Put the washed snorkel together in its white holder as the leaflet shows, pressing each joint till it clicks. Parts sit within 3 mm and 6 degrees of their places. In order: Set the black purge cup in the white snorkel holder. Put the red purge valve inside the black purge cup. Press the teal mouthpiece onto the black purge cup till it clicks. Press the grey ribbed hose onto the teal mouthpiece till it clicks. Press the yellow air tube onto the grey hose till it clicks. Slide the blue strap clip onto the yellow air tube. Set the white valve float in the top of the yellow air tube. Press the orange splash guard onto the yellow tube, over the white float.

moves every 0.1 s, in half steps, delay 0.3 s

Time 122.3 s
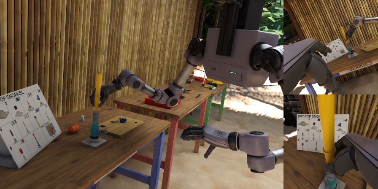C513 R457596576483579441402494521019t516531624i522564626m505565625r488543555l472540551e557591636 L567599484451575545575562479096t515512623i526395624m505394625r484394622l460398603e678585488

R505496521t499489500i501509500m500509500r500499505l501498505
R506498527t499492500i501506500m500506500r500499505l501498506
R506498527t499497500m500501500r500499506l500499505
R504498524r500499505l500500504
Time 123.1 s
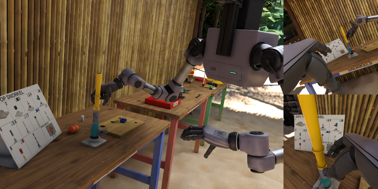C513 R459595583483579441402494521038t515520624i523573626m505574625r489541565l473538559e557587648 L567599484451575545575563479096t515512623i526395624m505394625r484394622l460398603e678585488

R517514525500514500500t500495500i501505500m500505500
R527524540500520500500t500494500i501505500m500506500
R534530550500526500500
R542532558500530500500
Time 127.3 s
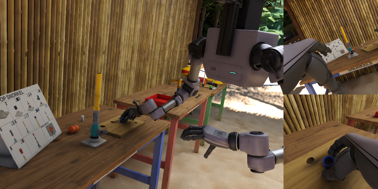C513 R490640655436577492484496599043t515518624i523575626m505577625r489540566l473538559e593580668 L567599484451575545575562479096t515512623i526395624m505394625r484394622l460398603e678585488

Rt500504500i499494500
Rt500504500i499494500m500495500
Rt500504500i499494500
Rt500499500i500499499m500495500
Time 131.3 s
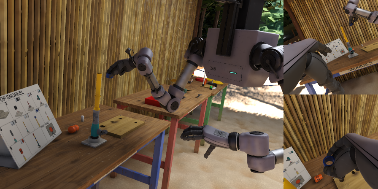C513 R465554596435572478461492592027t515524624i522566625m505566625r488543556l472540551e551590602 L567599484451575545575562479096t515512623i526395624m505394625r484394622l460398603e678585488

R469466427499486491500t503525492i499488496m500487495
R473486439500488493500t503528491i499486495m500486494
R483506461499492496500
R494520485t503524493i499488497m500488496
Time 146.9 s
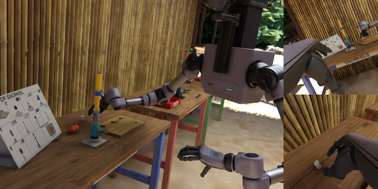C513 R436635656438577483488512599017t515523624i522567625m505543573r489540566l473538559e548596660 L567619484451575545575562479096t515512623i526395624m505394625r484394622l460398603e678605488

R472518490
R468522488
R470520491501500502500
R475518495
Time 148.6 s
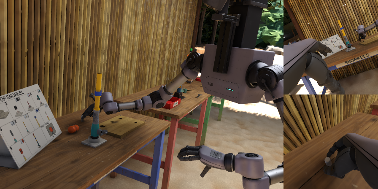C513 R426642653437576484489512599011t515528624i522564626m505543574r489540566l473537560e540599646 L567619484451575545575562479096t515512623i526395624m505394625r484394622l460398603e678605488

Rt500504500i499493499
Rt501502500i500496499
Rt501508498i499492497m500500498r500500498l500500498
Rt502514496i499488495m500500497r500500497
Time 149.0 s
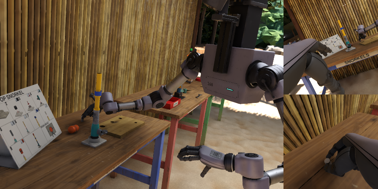C513 R426641653437576484489512599006t515530625i521558626m505543574r489540566l473537560e540599646 L567619484451575545575562479096t515512623i526395624m505394625r484394622l460398603e678605488

Rt502515495i499487494m500500497r500500497l500500497
Rt502516495i499485494m500500497r500500497
Rm500500497r500500497l500500498
Rt503514496m500500497r500500497l500500498
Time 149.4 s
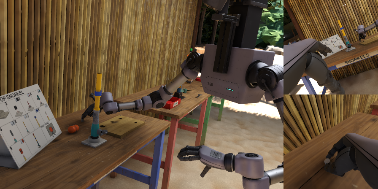C513 R426642653437576484489512599004t514532624i521557625m505543572r489540563l473537558e540599646 L567619484451575545575562479096t515512623i526395624m505394625r484394622l460398603e678605488

Rm500500497r500500497l500500498
R500492500
R500480500m500500497r500501497l500501498
R499466498500498500500
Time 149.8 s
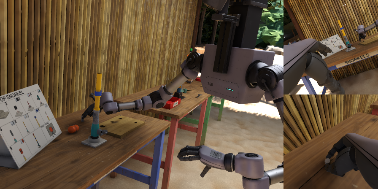C513 R426641653437576484489512599004t514532624i521557625m505543567r489540559l473537555e540599646 L567619484451575545575562479096t515512623i526395624m505394625r484394622l460398603e678605488

R499452491501496497500m500500497l500501498
R498438479501492494500t504515495m500501498r500501499l500501498
R500424464503486491500
R503416454504480488500
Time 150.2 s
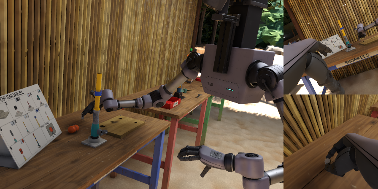C513 R426634652438577483488512599004t514532624i521557625m505543564r488541557l473538553e540597649 L567619484451575545575562479096t515512623i526395624m505394625r484394622l460398603e678605488

R505416448504476488500m500501499r500501499l500501499
R510420447502474489500
R513418445502472489500
R515418444502470492500
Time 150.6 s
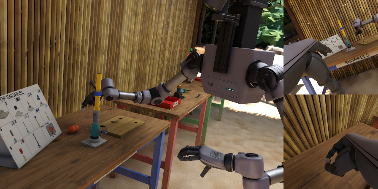C513 R427617643447582477475511596004t514532624i521557626m505545563r488542556l472539551e536594651 L567619484451575545575563479096t515512623i526395624m505394625r484394622l460398603e678605488

R515418444501470494500
R515418444501468497500
R517420443502468499500
R517420443501468502500
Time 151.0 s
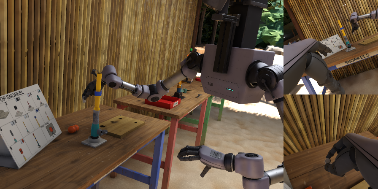C513 R431599630458585468456511589004t514532624i521557626m505545562r488543555l472540550e532589652 L567619484451575545575563479096t515512623i526395624m505394625r484394622l460398603e678605488

R515420444498466504500
R516420445499466506500
R519420446498468508500
R519420443497468509500
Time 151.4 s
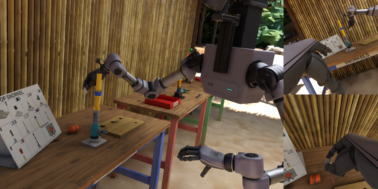C513 R435579616467585458433510573004t514532624i521557626m505545562r488543555l472540550e528585651 L567619484451575545575562479096t515512623i526395624m505394625r484394622l460398603e678605488

R522424446496468508500
R525422444496468508500
R529426444496468508500
R533432439493468505500
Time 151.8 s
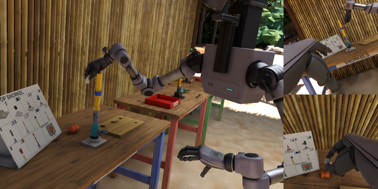C513 R440562603472582449417506555004t514532624i521557626m505545562r488543555l472540550e523581649 L567619484451575545575562479096t515512623i526395624m505394625r484394622l460398603e678605488

R536436436493468500500
R537442434492470496500
R541450433493470493500
R537468441494474492500
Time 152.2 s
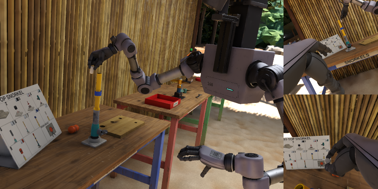C513 R448547589484579441406506533004t514532624i521557626m505545562r488543555l472540550e517577642 L567620484451575545575562479096t515512623i526395624m505394625r484394622l460398603e678605488

R530488455495480493500
R518508473497488495500
R509520489
R502520496499498498500
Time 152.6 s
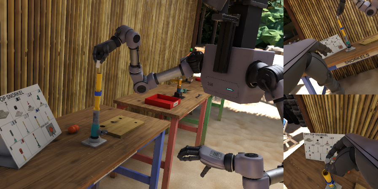C513 R456542578498577436402511516004t514532624i521557626m505545562r488543555l472540550e512575630 L567619483451575545575562479096t515512623i526395624m505394625r484394622l460398603e678605488

R500510500
hold
hold
hold
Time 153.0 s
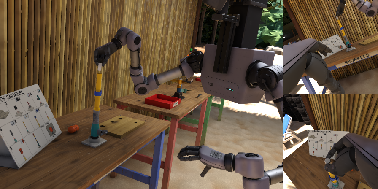C513 R457545577500576436402512515004t514532624i521557626m505545562r488543555l472540550e513577631 L567619484451575545575562479096t515512623i526395624m505394625r484394622l460398603e678605488

R498506501499500498500
R497512499497500495500
R497512499
R500512500
R500514500
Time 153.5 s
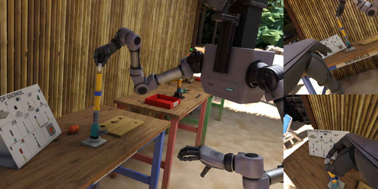C513 R456546577501576435402514515004t514532624i521557626m505545562r488543555l472540550e514577633 L567619484451575545575562479096t515512623i526395624m505394625r484394622l460398603e678605488

R500516500
R500516500
R501522502
R502522499
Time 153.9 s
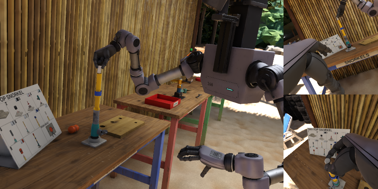C513 R456548577501575434402514514005t514532624i521557625m505545562r488543555l472540550e515578635 L567619484451575545575562479096t515512623i526395624m505394625r484394622l460398603e678605488

R500518500
R500510500
R500504500
hold
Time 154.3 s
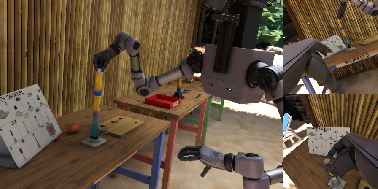C513 R456553577502575434402515514005t515532624i521557625m505545562r488543555l472540550e517580637 L567619484451575545575562479096t515512623i526395624m505394625r484394622l460398603e678605488

hold
R500502500t501508498i499493497
Rt499500500i500499500
Rt500499500i500501500
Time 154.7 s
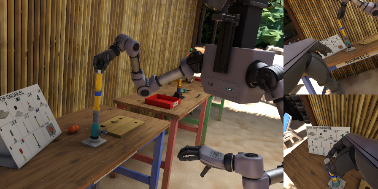C513 R456553577502575434402515514005t515532624i521557626m505545562r488543555l472540550e518580638 L567619484451575545575562479096t515512623i526395624m505394625r484394622l460398603e678605488

Rt500499500
R500500500i500501500
R501498502t500499500
R501496512t500495500i500505500m500500501r500500501
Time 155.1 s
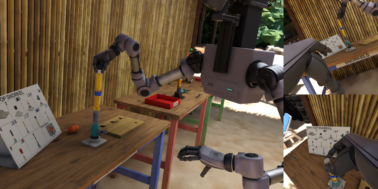C513 R456553577502575434402515514007t515530624i522559626m505545562r488543555l472540550e518580637 L567619484451575545575562479096t515512623i526395624m505394625r484394622l460398603e678605488

R500494522t500494500i501507500m500499505r500498505l500499504
R497494534502502499500t500496500m500499506r500497506l501498506
R490498538503502498500t500499500m500500506r500498506l501498507
R477514530507504495500t500502500m500500506r500500505
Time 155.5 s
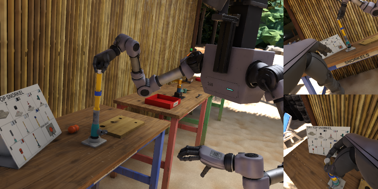C513 R456553579502576434402515514014t515526624i522564626m505545564r488542557l472540551e518578642 L567619483451575545575562479096t515512623i526395624m505394625r484394622l460398603e678605488

R465530519510508493500m500499505r500500504l500500503
R468530507508506494500
R478522503507504495500m500500502
R489512502r500500501
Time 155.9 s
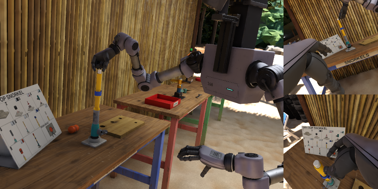C513 R453555586502578437403517518015t515525624i522567626m505544571r489540564l473538558e518576646 L567620484451575545575563479096t515512623i526395624m505394625r484394622l460398603e678605488

R496504501502502499500
hold
hold
hold
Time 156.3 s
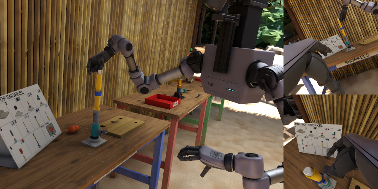C513 R449559587503580440404519521014t515526624i522567626m505544574r489540566l473538559e517578642 L567619484451575545575562479096t515512623i526395624m505394625r484394622l460398603e678605488

Rt500496501i500506501m500500504
Rt500484502i502518502m500505522
Rt500472501i503530500m500525542
Rt500468498i503529497m500548542
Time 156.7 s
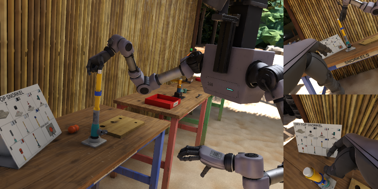C513 R449559586503580440404519521019t515524625i523571627m505544578r489540566l473538559e517578641 L567619484451575545575562479096t515512623i526395624m505394625r484394622l460398603e678605488

Rt500477497i502519497m500550526
Ri501509498m500535507
Rm500518500
hold
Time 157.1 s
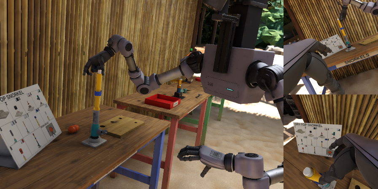C513 R449559586502580440404519521094t515490624i526604625m505594626r489540566l473538559e517578641 L567619484451575545575562479096t515512623i526395624m505394625r484394622l460398603e678605488

R501502502t500501501i500498501m500497500
R496514508506500501500t500505501i500496501m500492500
R488528518511502502500t500508501i499492501m500489500
R484546526513504501500t500510501i499491500m500490500
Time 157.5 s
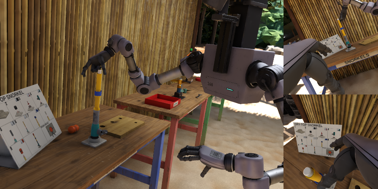C513 R449559587502580440404519521096t515488623i526605625m505604625r489540566l473538559e517578642 L567619484451575545575562479096t515512623i526395624m505394625r484394622l460398603e678605488

R478562532516506501500t500511501i499491500m500489500
R475576534516508501500i499491500m500494500
R472586534512510499500i499490500m500495500
R472590534509512499500t500502498i500496500m500496500
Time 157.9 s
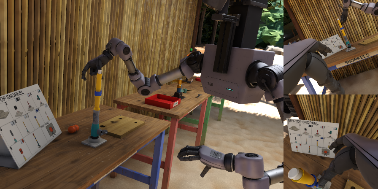C513 R445568592500586448405516525078t515499626i525593626m505590625r489540566l473538559e520581643 L567619484451575545575562479096t515512623i526395624m505394625r484394622l460398603e678605488

R471592532507512500500t500506499i500497500
R473592531506510498500t501500500
R473592531506508498500t500505501i500494500m500496500r500500499l500500499
R469590533506506498500t500503500i500499500m500499500r500501500l500499500
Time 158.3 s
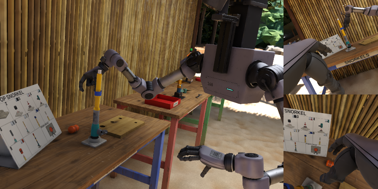C513 R438591601497589455407514535063t515507624i524585626m505584625r489540566l473538559e526587644 L567619484451575545575562479096t515512623i526395624m505394625r484394622l460398603e678605488

R467590537508504497500m500499500r500501500
R466588535509502496500t500508499i500497499m500497499r500500498l500500499
R465588534513498494500t500501500i500501500m500501500r500499500l500501500
R467588530514494493500t500499500i500501500
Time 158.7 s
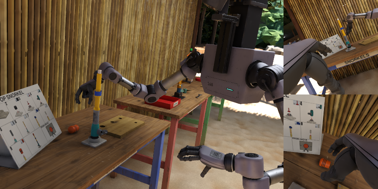C513 R432608607498591459409515539058t515510625i524583626m505582625r489541566l473537559e529591643 L567619484451575545575562479096t515512623i526395624m505394625r484394622l460398603e678605488

R473586524514490493500l500500501
R478574507512490492500
R484556491508492494500
R489536481
